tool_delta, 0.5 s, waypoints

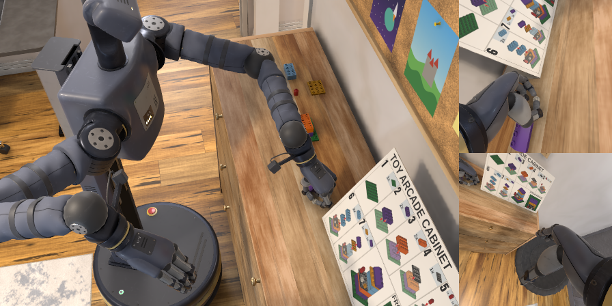R -170 910 469, 0 100 0, 98 0 -22, 96, tips 15 -12 123, 21 106 124, 4 106 125, -13 107 122, -28 104 102. L 192 1186 807, 0 100 0, -73 0 68, 3, tips 18 -33 107, 18 -59 108, 7 -43 68, -10 -40 61, -21 -40 54. Base. Camera 1187, -3 77 64, 100 4 0

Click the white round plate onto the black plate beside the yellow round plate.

R500500500 L496505470500500497497t500493496i501508496m500499496r500499496l500499497 B500500500
